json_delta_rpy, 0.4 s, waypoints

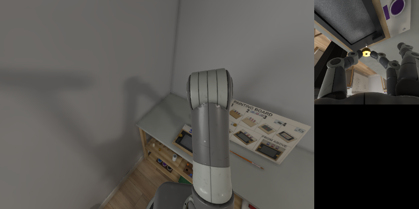R 419 -131 79, -30 -18 -94, 43 -90 4, 20, tips 0 -23 175, 30 94 176, 0 20 178, -30 94 176. Base. Camera 23 166 808, 73 9 -68, 12 -99 0

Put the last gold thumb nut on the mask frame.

{"arm": {"position": {"x": 0.1, "y": -0.3, "z": -1.6}, "rotation": {"roll": 0.0, "pitch": 0.0, "yaw": 0.1}, "grip": 0.04, "thumb": {"thumb_x": 0.0, "thumb_y": 5.2, "thumb_z": -1.1}, "index": {"index_x": 0.0, "index_y": 0.4, "index_z": 0.1}, "middle": {"middle_x": 0.0, "middle_y": -9.1, "middle_z": -3.1}, "ring": {"ring_x": 0.0, "ring_y": 0.3, "ring_z": 0.5}}}
